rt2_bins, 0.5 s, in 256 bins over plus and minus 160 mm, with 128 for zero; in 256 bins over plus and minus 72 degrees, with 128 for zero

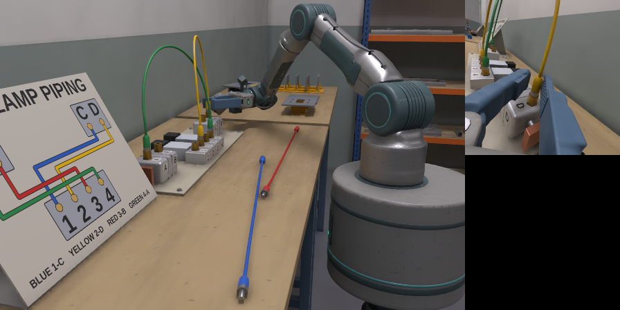R 622 -231 107, 53 85 0, 85 -53 -1, 23. Base. Camera 21 1154 374, 33 -90 -28, -94 -35 0

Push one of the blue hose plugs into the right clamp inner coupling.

0 104 114 140 119 131 130 190 128 128 128
